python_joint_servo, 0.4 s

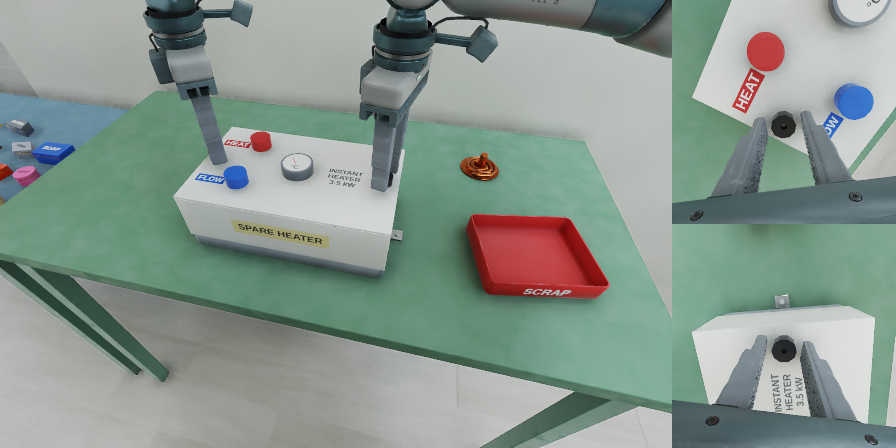R joints 107 36 -88 113 -73 95 -158, 526 -144 958, 0 0 -100, -83 56 0, 38. L joints 131 18 -133 91 132 -68 155, 630 123 959, 0 0 -100, -96 -27 0, 38. Torso joints 554. Camera 135 -12 1279, 67 -9 -73, -14 -99 0
right.servo_j([1.872, 0.624, -1.545, 1.964, -1.269, 1.662, -2.755])
right.gripper.move(0.038)
left.servo_j([2.289, 0.317, -2.318, 1.590, 2.296, -1.185, 2.709])
left.gripper.move(0.038)
torso.move(0.554)

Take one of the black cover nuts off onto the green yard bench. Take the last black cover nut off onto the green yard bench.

right.servo_j([1.945, 0.624, -1.648, 1.974, -1.242, 1.586, -1.784])
left.servo_j([2.155, 0.407, -2.087, 1.595, 2.108, -1.333, 1.840])
torso.move(0.555)
